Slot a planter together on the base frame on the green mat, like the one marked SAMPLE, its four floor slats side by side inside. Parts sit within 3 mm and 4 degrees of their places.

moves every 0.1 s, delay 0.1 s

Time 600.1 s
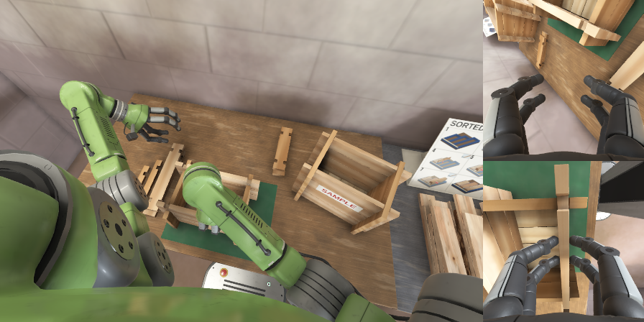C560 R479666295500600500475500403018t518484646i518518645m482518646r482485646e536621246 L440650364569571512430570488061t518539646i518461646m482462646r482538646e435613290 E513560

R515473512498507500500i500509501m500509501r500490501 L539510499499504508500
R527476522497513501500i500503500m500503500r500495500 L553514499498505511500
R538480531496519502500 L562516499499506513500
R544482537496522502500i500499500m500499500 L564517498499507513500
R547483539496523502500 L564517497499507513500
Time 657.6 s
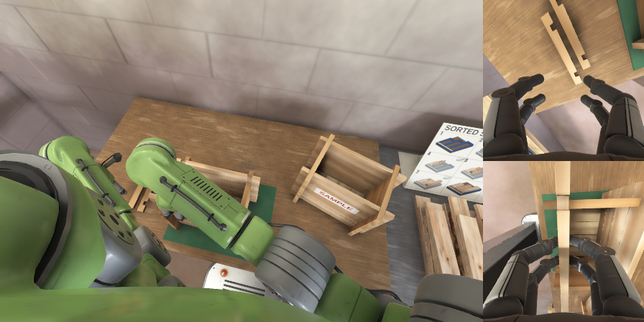C560 R457654300500600500525500597008t518489646i518513646m482512646r482488646e520595255 L389678319493600506581509442061t518538646i518462646m482462647r482538647e449619261 E513560

L497536470496468494500
L497532477498475495500
L499527484499483497500
L500518492499492499500
L501509496500497500500
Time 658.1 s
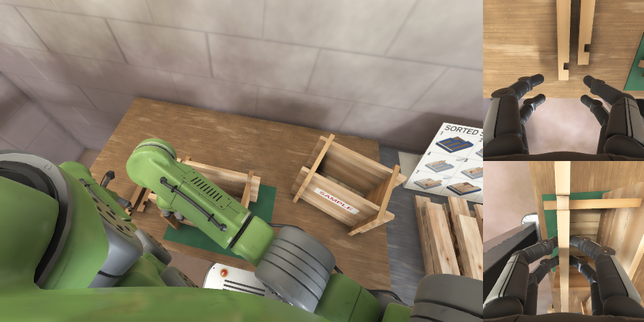C560 R457655300500600500525500597008t518489646i518513646m482512646r482488646e520595256 L389693309500600500597500477061t518538646i518462646m482462647r482538647e448622260 E513560

L501503499
L501500499
hold
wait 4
L501499500
hold
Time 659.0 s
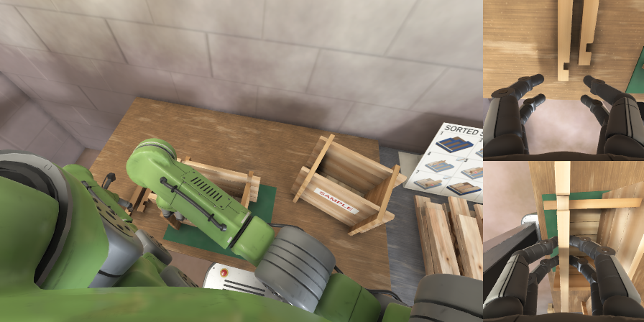C560 R457655300500600500525500597008t518489646i518513646m482512646r482488646e520595256 L388695309500600500598500478061t518538646i518462646m482462647r482538647e448622260 E513560

hold
R502502499500499500500 Lt500499500i500501500m500501500r500499500
R502505499e500507500 Lt500493500i500507500m500507500r500493500e500499500
R502508498e500510500 Lt500488500i500512500m500512500r500488500e500498500
R501508498e500510500 L501500499t500488500i500512500m500512500r500488500e500498500
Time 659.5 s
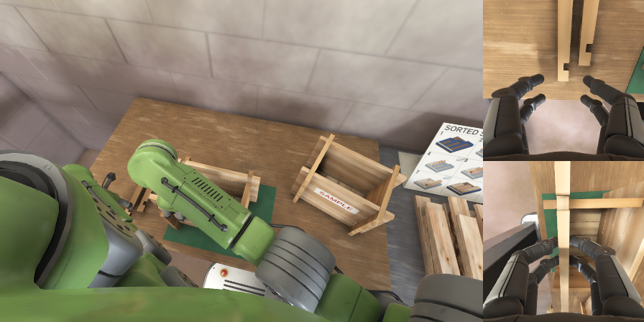C560 R457656300500600500524500597008t518489646i518513646m482512646r482489646e520597255 L388694309500600500598500478054t518535646i518465646m482464647r482535647e448622260 E513560

R501507499 L500504500t500498500i500503500m500503500r500497500
R501507499 L500511500t500492498i500513497m500513497r500487497
R501506499 L500521500t500497500i500504500m500504500r500496500
R501506499 L501528500500501500500t500493499i500509498m500510498r500490498
R501506499 L501527500t500501501i500498501m500498501r500502501
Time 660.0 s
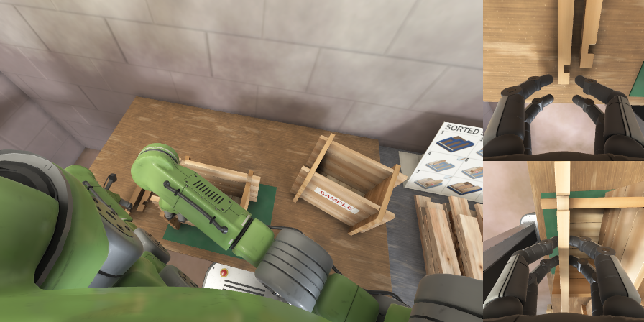C560 R457659300500600500524500597008t518489646i518513646m482512646r482489646e520598255 L388699309500600500598500478029t518523645i518478645m482478645r482522645e447622261 E513560

R501505499 L501520501t500501501i500498501m500498501
R501504499 L502512504
R501504499 L503506507
R501505499 L503502509
R501504499 L504500510
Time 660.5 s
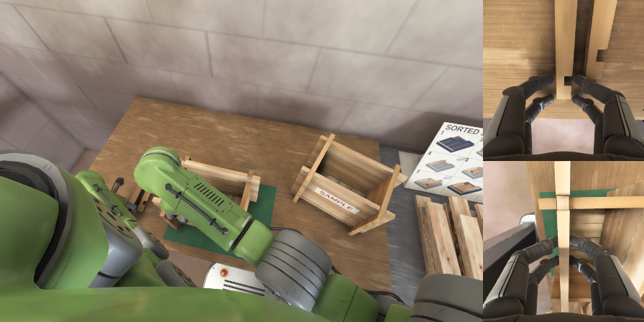C560 R457662300500600500524500597008t518489646i518513646m482512646r482489646e520600255 L389709312500600500597500477031t518523647i518477646m482477647r482523646e445625263 E513560

R501502499 L503498508
L502499505
hold
hold
hold
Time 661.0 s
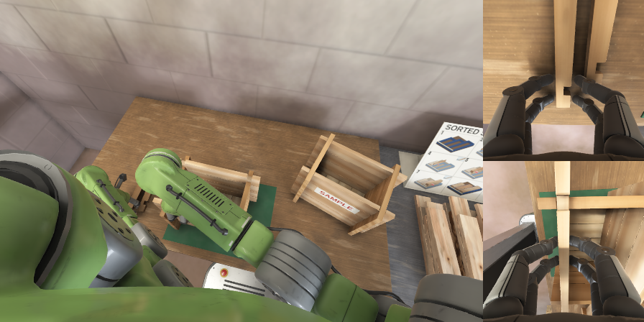C560 R457663300500600500524500597008t518489646i518513646m482512646r482488646e520600255 L390709315500600500597500477031t518523647i518477646m482477647r482523646e444625265 E513560

Rt500517492i500474487m500474487r500524487 Lt500495500i500505500m500505500r500496500
R501500499t500499500i500499500m500499500r500501500 L501500500
Ri500501500m500501500r500499500 Lt500495500i500505500m500505500r500496500
R501499499t500499500i500501500m500501500r500499500e499503500 Lt500495500i500505500m500505500r500496500
R501496499t500499500i500501500m500501500r500499500e499504500 Lt501500500i500501500m500501500r500496500e500501500
R501491499t500498500i500502500m500502500r500499500e499502500 Lt500497499i500504499m500504499r500497499
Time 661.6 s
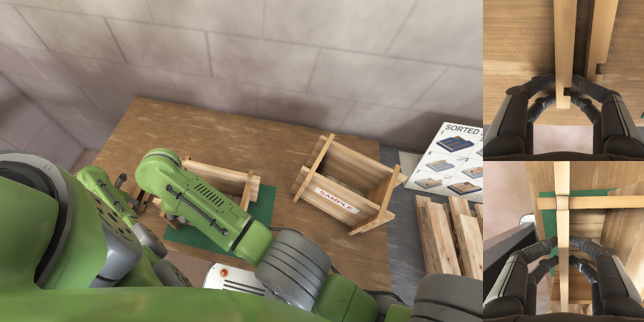C560 R458662300500600500524500597013t518486646i518515647m482515647r482486646e520601256 L390708315500600500597500477022t518519647i518481647m482481647r482520647e444625265 E513560

R501481500501499500500t500491500i500508500m500509500r500492500e499499501 Lt500492497i500511496m500512496r500490497e499499501
R502475502502497500500t500487500i500512500m500513500r500487500e498498501 Lt500486494i500519492m500519492r500483493e499498501
R505475509504490499500t500490500i500510500m500510500r500489500 Lt500485494i500520491m500521491r500481492
R509479517507482499500
R512482525511474499500 L500496499i500519492m500519492
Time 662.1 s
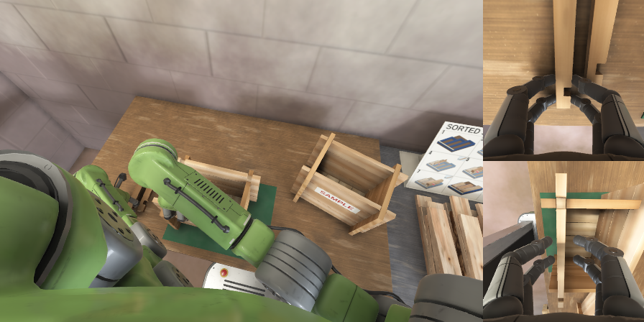C560 R458653302500600503518497598034t518474647i518525647m482525647r482475647e520600255 L390708315500600500597500477019t518517646i518482646m482483646r482518646e444624265 E513560

R514486530513469500500 L501492499
R516488532514467502500 L502485500
R517488533515466504500 L503479503500503501500
R518487532514466505500 L508474510501509502500
R518487532513466506500 L513474518501516504500
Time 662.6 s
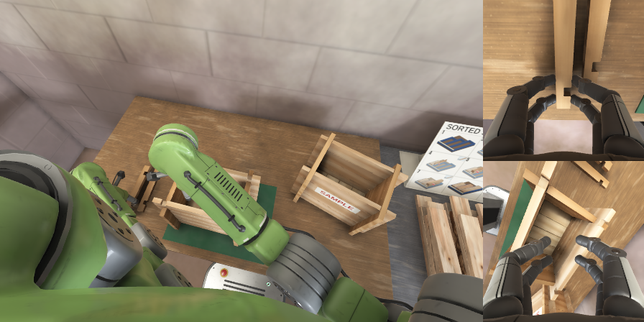C560 R466645320488596525461473588037t518473647i518527647m482527647r482473647e529608255 L390702316499600500597501474019t518517646i518482646m482483646r482518646e446622264 E513560

R517487533512466508500 L518476526502521505500
R517488534511467510500 L521478531503524505500
R517488535510467511500 L521477533504526505500
R516488535509466512500 L522478532504527505500
R516488535507466513500 L522478532505527504500
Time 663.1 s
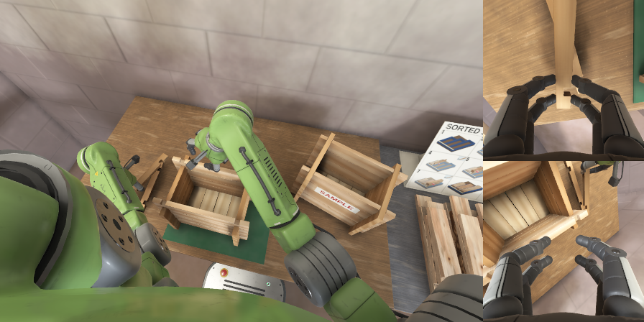C560 R472639337460588527429452551037t518473647i518527647m482527647r482473647e535612258 L398691329491599506581510442019t518517646i518482646m482483646r482518646e448620264 E513560

R517488535505466514500 L521478532505527504500
R517488536504466515500 L521478532506527504500
R517488535503467514500 L521479531506526503500
R515489531501471513500 L519481528506523502500
R512490527499475511500 L516483524505520501500
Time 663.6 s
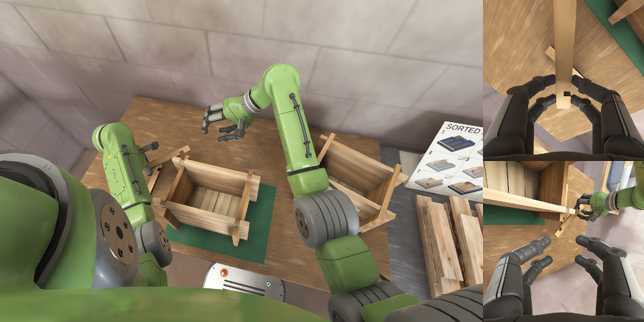C560 R480633356430571496429430497037t518473647i518527647m482527647r482473647e540602287 L410679348490597520540523411019t518517646i518482646m482483646r482518646e449619266 E513560

R509491523499478510500 L516483523505520501500
R504494518499481508500 L518480526506523500500
R499498512499485506500 L520478528507525500500
R495501504 L523477526507526500500
R495502498501498501500 L527476523507526499500
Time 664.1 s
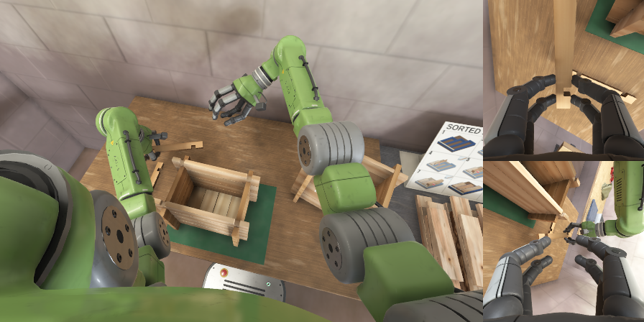C560 R482631365426559469445419478037t518473647i518527647m482527647r482473647e540586308 L418670361498595531506531405019t518517646i518482646m482483646r482518646e448618269 E513560

R497502496 L530474518507526498500
L531472516507527498500
L532473516507527498500
R501499498 L531474517506527497500
L531474517505527496500
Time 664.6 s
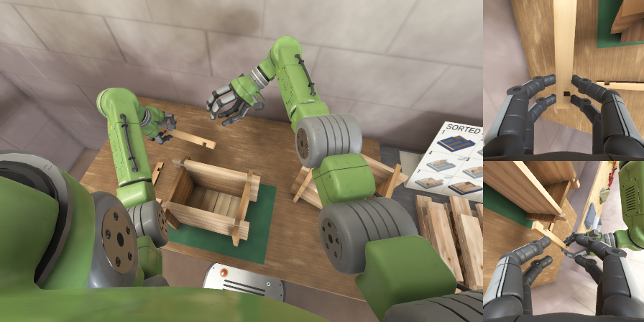C560 R481631365426559468446419476037t518473647i518527647m482527647r482473647e539586309 L435656373519590539460544420019t518517646i518482646m482483646r482518646e447615277 E513560

L531473517505526495500
L531474517505526495500
L531474516505526494500
L531474516504526494500
L528476514503523495500
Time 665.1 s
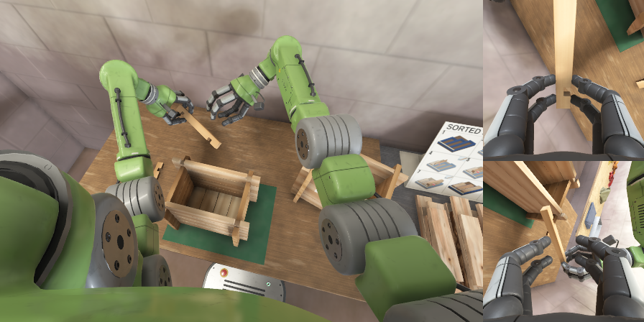C560 R481631365426559468446419476037t518473647i518527647m482527647r482473647e539586308 L452643382544584532432554450019t518517646i518482646m482483646r482518646e444607291 E513560

L521481511502517496500
L513488506502511497500
hold
L502497499
hold
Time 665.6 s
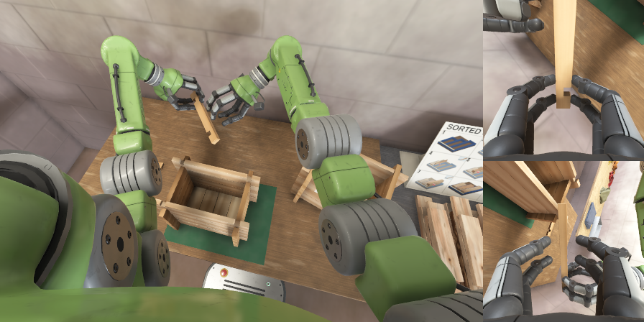C561 R481631365426559468446419476037t518473647i518527647m482527647r482473647e539586308 L460637386554581523426559468019t518517646i518482646m482483646r482518646e443603297 E513560

hold
hold
R493506496t501501500i500498500m500498500r500501500
R485512493t501505500i500494500m500495500r500505500
R483513491500499499500
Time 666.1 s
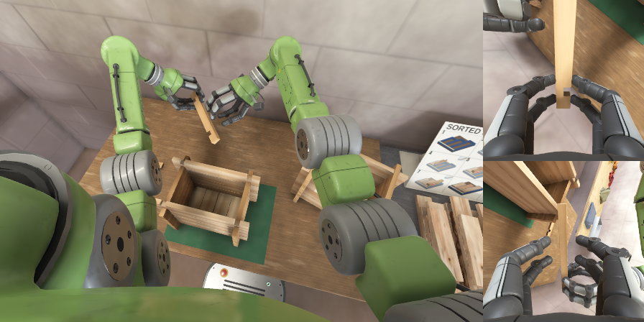C560 R479632365426559468446419476037t518473647i518527647m482527647r482473647e538587308 L460637386554581524426559468019t518517646i518482646m482483646r482518646e443603298 E513560

R487509493t500505500i500494500m500495500r500505500
R493505495t500505500i500494500m500495500r500505500
Rt500505500i500494500m500495500r500505500
Rt500505500i500494500m500495500r500505500
Rt500505500i500494500m500495500r500505500
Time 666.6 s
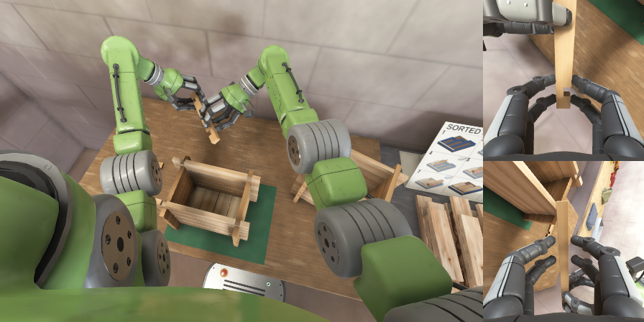C560 R474637362427560467446420476020t519481647i518518647m482519647r482480647e535589307 L460637386554581524426559468019t518517646i518482646m482483646r482518646e444603298 E513560

Rt500505500i500494500m500495500r500505500
Rt500505500i500494500m500495500r500505500
R500499497t499500500i500499499m500494500r500505500
Rt500502499i500497498m500498499r500501499
Rt500514494i500479490m500481491r500518492 Lt500489496i501514495m501514495r501486495
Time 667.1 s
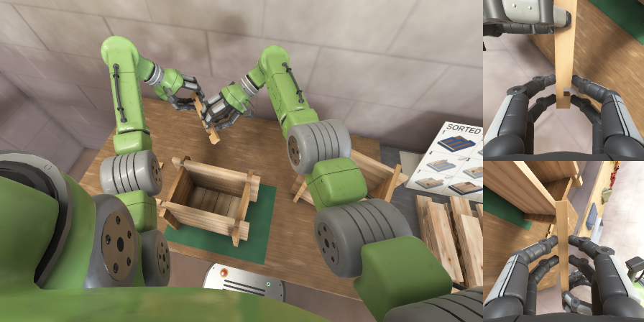C560 R474637362427559467446420476013t518485647i518514648m482514648r482486647e535589307 L460637386554581524426559468019t518518646i518482646m482483646r482518646e444603298 E513560

Rt500527486i500463478m500465479r500534479 Lt500496499i500505499m500505499r500495499
Rt500534479i500454466m500456467r500544468 L501498498t500501500i500499500m500499500r500501500
Lt500501500i500499500m500499500
Ri500455467m500457468 L500498498t500502500i500499500m500499500r500502500
Rm500457469r500542470 L498496497t500502500i500498500m500498500r500502500
R501499497 L495492496t500506500i500495500m500494500r500506500
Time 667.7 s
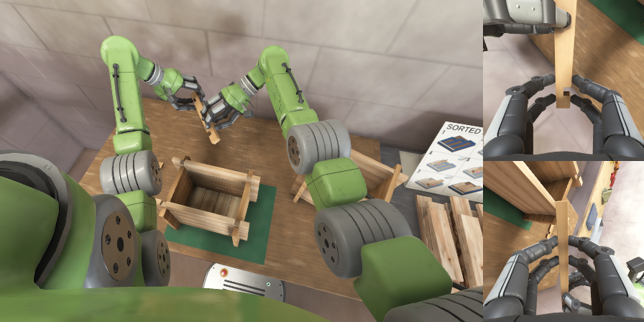C560 R474637362427559467446420476008t519488646i518512646m482512646r482488646e535589307 L460636386554581524426559468024t518520647i518480647m482480647r482520646e443603298 E513560

R497500492501502498500e499514490 L490486494t500506500i500494500m500493500
R492501485502505494500e496526477 L484482492m500495500e493493502
R485503473504509488500e491537463 L475484488500498499500e489497499
R479504464506512483500 L465489485501497498500
R475505457506514480500 L455495482501496497500
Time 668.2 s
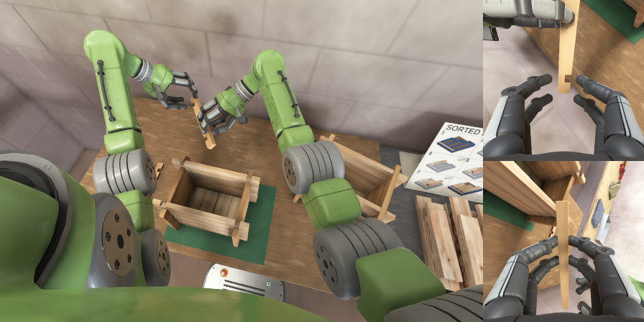C561 R469640355432569477434428479008t519488646i518512646m482512646r482488646e532604292 L450631383554580525427560467036t518526647i518474647m482474647r482526646e439602295 E513560

R473505456505515479500 L448499480501495497500
R472506457503516479500 L445502480501494497500
R472507458502516478500 L445503481502493497500
R473508459501516478500 L445503482502493498500
R473508458500515477500 L445503481502494498500
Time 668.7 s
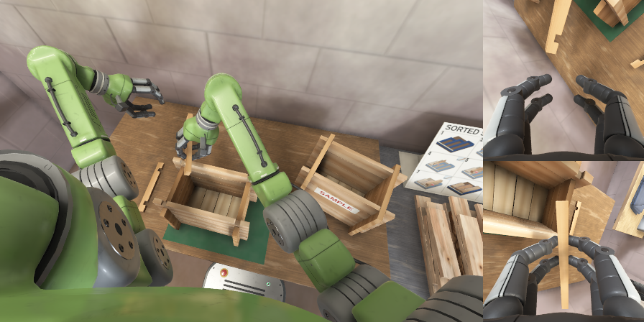C560 R458643337456590497410456494008t519488646i518512646m482512646r482488646e524610276 L426631375556576532434565462037t518526647i518474647m482474647r482526646e431601292 E513560

R472507458498515477500 L445502480502494498500
R472506460498515478500 L445502480502494497500
R477508466497513482500 L446502480502494497500
R484509474498510487500 L449502481501494498500
R492508485498506493500 L461501485501495499500
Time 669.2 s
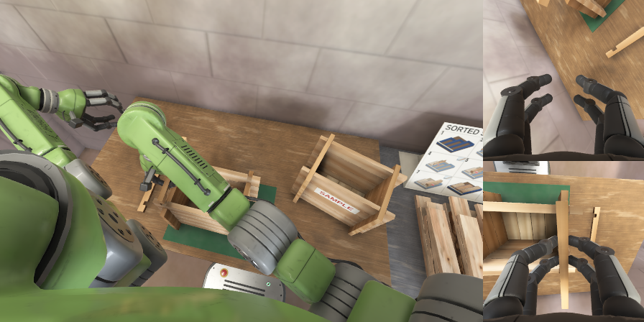C560 R444649316496600501402496522008t519488646i518512646m482512646r482488646e506600268 L395633365556571541443570458037t518526647i518474647m482474647r482526646e416598288 E513560

R499508493 L476499490501496500500
R502507498 L490499495
R503505499
L501499498
hold
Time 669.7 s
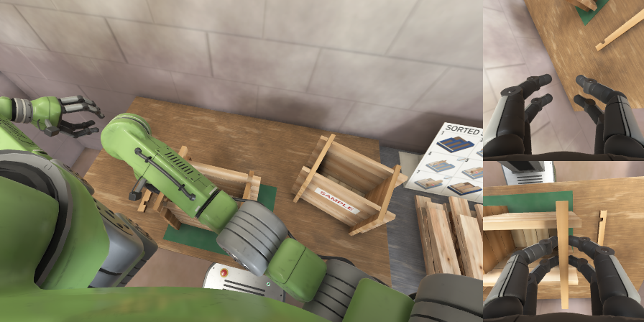C560 R443652314500600500403500525008t519488646i518512646m482512646r482488646e505601268 L385633362555571544445571456037t518526647i518474647m482474647r482526646e412597287 E513560

R499499498
hold
hold
hold
hold
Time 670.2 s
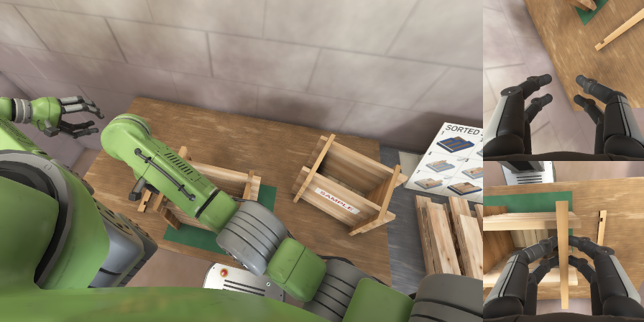C560 R443652314500600500403500525008t519488646i518512646m482512646r482488646e505601268 L385633362555571544445571455037t518526647i518474647m482474647r482526646e412597287 E513560

hold
hold
hold
L501498498
hold
hold
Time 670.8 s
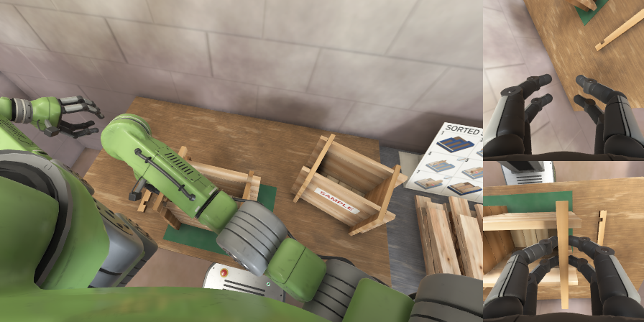C560 R443652314500600500403500525008t519488646i518512646m482512646r482488646e505601268 L385633362555571544445571455037t518526647i518474647m482474647r482526646e412597287 E513560

hold
R502502499
R502505499
R502507498
R501507498
R501508498
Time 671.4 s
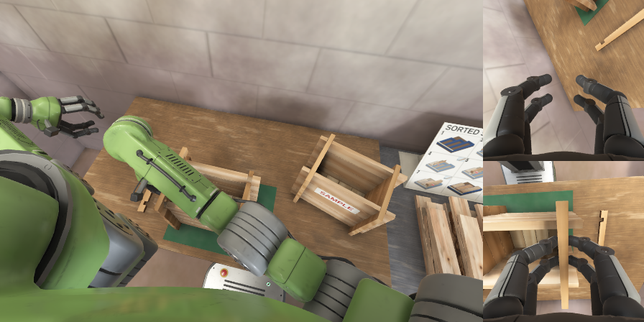C560 R443655314500600500403500525008t519488646i518512646m482512646r482488646e505602268 L385633361555571544445571455037t518526647i518474647m482474647r482526646e412597287 E513560

R501508499
R501507499
R501505499e499506501
R501505498
R501505498
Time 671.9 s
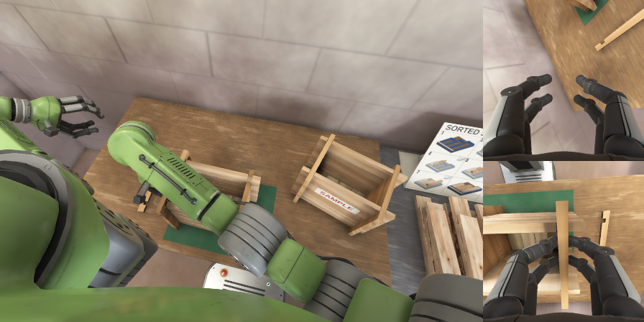C560 R443658314500600500403500525008t519488646i518512646m482512646r482488646e505604268 L385632362555571544445571455037t518526647i518474647m482474647r482526646e412597287 E513560

R501506498
R501508498
R501506498
R501502499
hold
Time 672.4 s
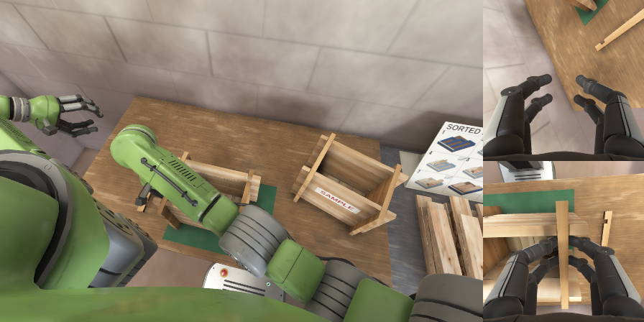C560 R443661314500600500403500525008t519488646i518512646m482512646r482488646e505605268 L385632362555571544445571455037t518526647i518474647m482474647r482526646e412597287 E513560

hold
R501500499t500518491i500474487m500475487r500524488 L502504496499495501500
R501499499t500499500i500499500m500499500r500501500 L503511493498489503500
Ri500501500m500501500r500499500 L505521489495479505500
R502499498t500499500i500501500m500501500r500499500 L506528485492471506500
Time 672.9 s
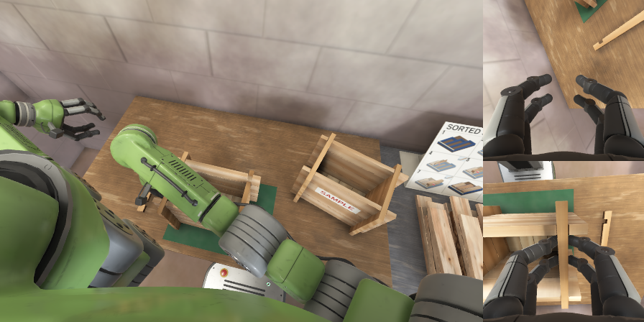C560 R443660314500600500403500525011t519486646i518513647m482513646r482486646e505605268 L385635360548573548448568448037t518526647i518474647m482474647r482526646e415600285 E513560

R502496498t500499500i500501500m500501500r500499500 L507533482490467506500
R502491498t500498500i500502500m500502500r500498500 L507534482490466506500
R502483499t500491500i500510500m500509500r500491500 L506535483489465505500
R504477500501499501500t500490500i500513499m500512499r500490500 L506535483488465503500
R514477501501499506500t500493500i500509500m500509500r500492500 L507534482487464501500
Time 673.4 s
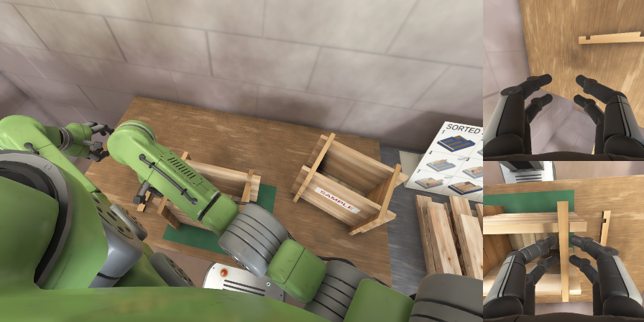C560 R443656314500600500403500525023t519480647i518519647m482519647r482481646e505603268 L387653352509586550485551415037t518526647i518474647m482474647r482526646e436614271 E513560

R528481501502500510500t500497500i500504500m500504500 L509533480487464500500
R545487503504500515500 L513530477488464499500
R556491503505499519500 L516527475488465497500
R561493503505499521500 L516525474489465495500
R561493504505499521500 L516525474489464494500
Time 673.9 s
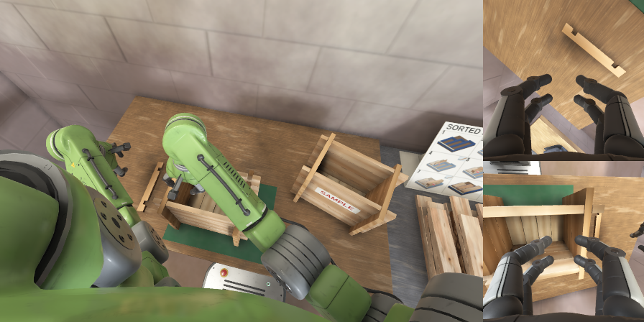C560 R465648316471595507407470522034t519475647i518526647m482525646r482475646e530614257 L392671340486596525548529417037t518526647i518474647m482474647r482526646e448618263 E513560

R559494505505499521500 L515526474490464492500
R558495504505499521500 L514527474491464491500
R557494504505499521500 L513527474493465490500
R554495504504499520500 L513526474494466490500
R542496503503500515500 L511524478496472491500
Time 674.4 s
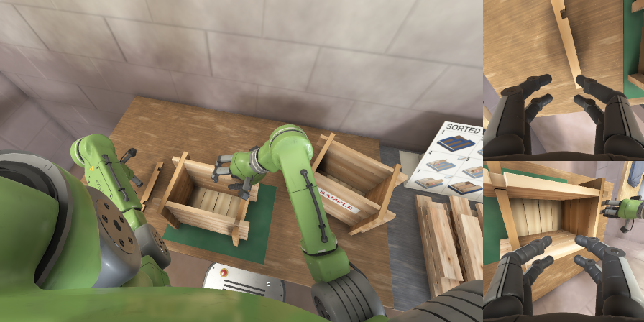C560 R490644319441579513423439517034t519475647i518525647m482525646r482475646e547621243 L399684327492600505589509455037t518526647i518474647m482474647r482526646e449617262 E513560

R528497501503500510500 L509522484497480493500
R514499500 L505517491499489496500
L501511496
R500500500500500500500 L500505499500499500500
R500500499
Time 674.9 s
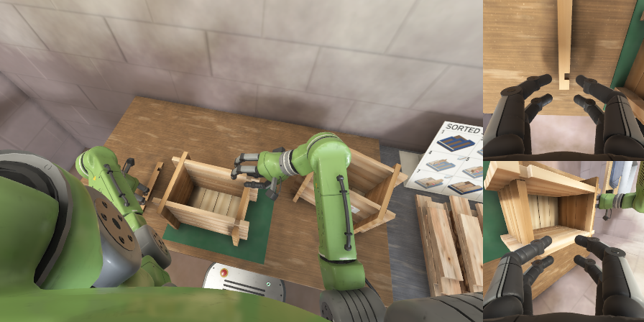C560 R500643320431571516431430515034t519475647i518525647m482525646r482475646e550623237 L402693322500600500598500479037t518526647i518474647m482474647r482526646e449618262 E513560

hold
hold
hold
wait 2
L499500499
hold
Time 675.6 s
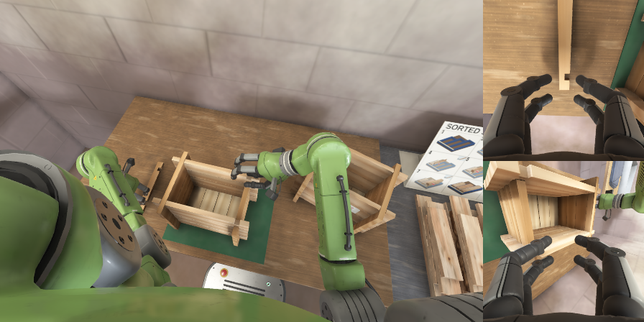C560 R500643320431571516431429515034t519475647i518525647m482525646r482475646e550623237 L402693322500600500598500479037t518526647i518474647m482474647r482526646e449617262 E513560

hold
hold
L501504500
L501511499500499500500
L501521499
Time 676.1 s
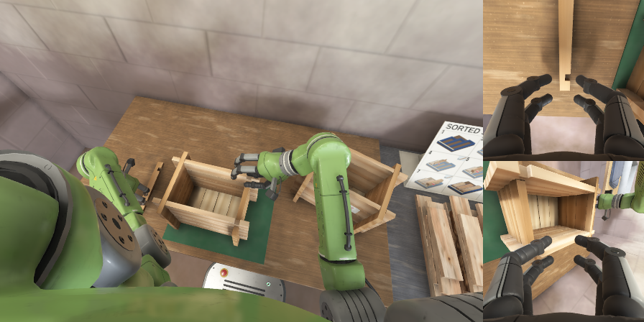C560 R500643320431571516431429515034t519475647i518525647m482525646r482475646e550623237 L402694322500600500598500479037t518526647i518474647m482474647r482526646e449618262 E513560

L502527498500499500500
L501526499
L501522499
L500514499
L501507499
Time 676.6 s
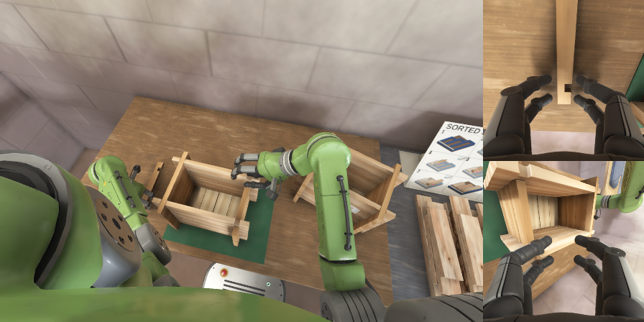C560 R500643320431571516431430515034t519475647i518525647m482525646r482475646e550623237 L402707322500600499598500480037t518526647i518474647m482474647r482526646e447622264 E513560

L501502499
hold
hold
hold
R500501507500498502500t500498500i500502500m500502500r500498500 L500500499t500494500i500505500m500506500r500496500
R499503518500495504500
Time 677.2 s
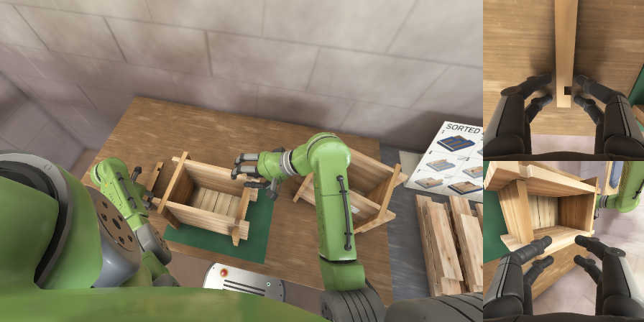C560 R500643320431571516431429515034t519475647i518525647m482525646r482475646e550623238 L402708322500600500598500480036t518526647i518474647m482474647r482526646e448623264 E513560

R497505533501491507500 Li500505500m500506500r500496500
R495507545501487510500 Lt500494500i500505500m500506500r500496501
R495508553501485511500 Lt500495500i500505500m500506500r500496501
R496509556501485512500 Lt500497500i500505500m500506500r500495500
R495508553501486511500 Lt500500499i500501499m500500499r500494499
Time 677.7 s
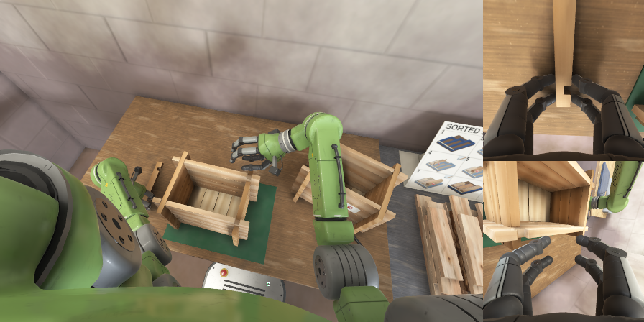C560 R497646340419559500441419501038t519473647i518527647m482527647r482473646e550620268 L402708322500600500598500480022t518518647i518480647m482482647r482520647e448623263 E513560

R495507548501487510500 Lt500495498i500506498m500506498r500494498
R492507538500490508500 Lt500489496i500513495m500514494r500487495
R489508527500493506500 Lt500485494i500520492m500522491r500481492
R488507514501497503500 L500498499t500485494i500521491m500523490r500480491
R490505503501499501500 L500494499i500521492m500522491r500480492
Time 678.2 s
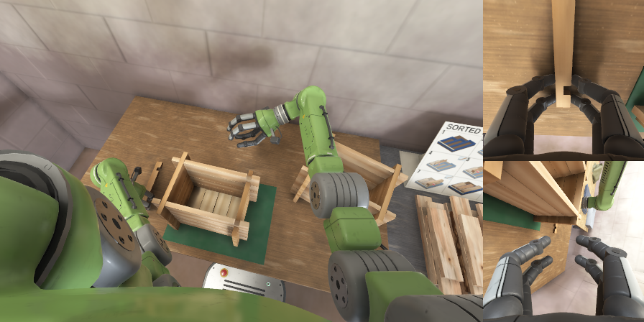C560 R493650359413546483455411492038t519473647i518527647m482527647r482473646e549610293 L402708321500600500598500480020t518517646i518481646m482482647r482518646e448622263 E513560

R494503498 L501487499
Re499499501 L502480501501501500500e502498498
R501500498 L505477508501507501500i500520492
L510477517500514502500
L514479525501520503500
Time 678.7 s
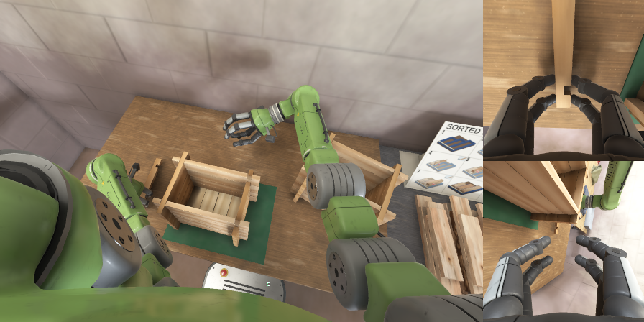C560 R490652360413545482455411491038t519473647i518527647m482527647r482473646e548609296 L403700324499600501597502474019t518517646i518482646m482483647r482518646e449621263 E513560

L516482531502524504500
L517484533502527504500
L517483533503527503500
L517483532503527503500
L517484533504527503500
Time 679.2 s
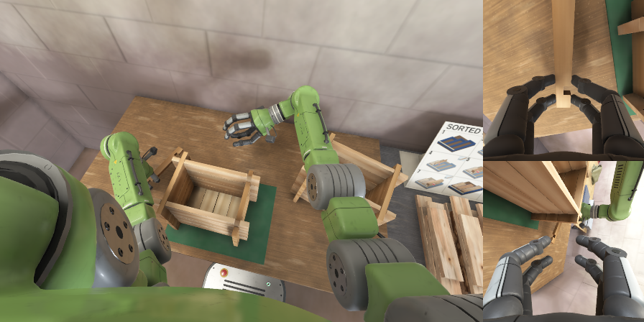C560 R490652360413546482455411491038t519473647i518527647m482527647r482473646e548609295 L411691340493600506576509435019t518517646i518482646m482483647r482518646e448620268 E513560

L517484533504527503500
L517484533504527502500
L517483533505527502500
L517483532505527501500
L517484532505527501500
